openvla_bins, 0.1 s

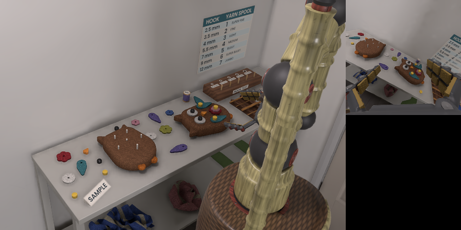R 228 -21 1455, -69 -10 72, 51 -76 39, 132. Base. Camera 1085, 7 -80 -59

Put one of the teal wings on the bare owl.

128 128 127 128 128 128 255 132 123 128
